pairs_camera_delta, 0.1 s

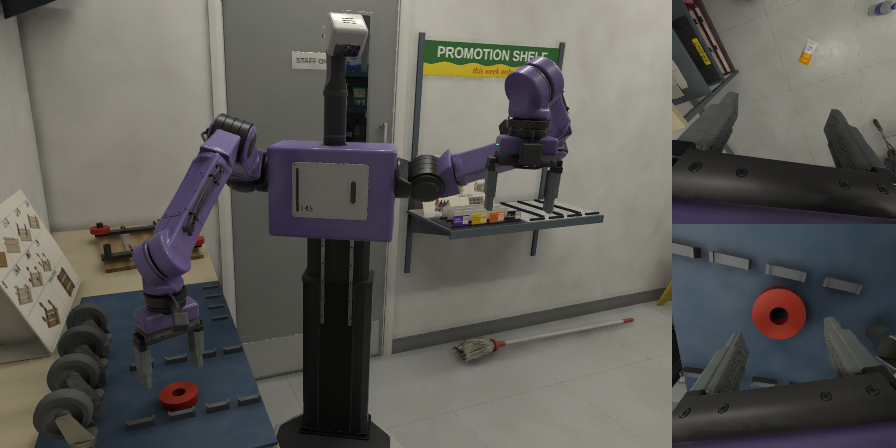R -291 257 829, -2 96 27, -73 17 -66, 83. L 334 -36 854, -2 96 27, 99 5 -12, 94. Base. Camera 550, 2 -96 -27

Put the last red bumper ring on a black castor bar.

R: position x=+8 y=+18 z=+2 rotation rx=+0.0 ry=-0.5 rz=-0.1 | L: position x=+0 y=+0 z=+0 | base forward=+0 left=+0 turn_left=+0.0
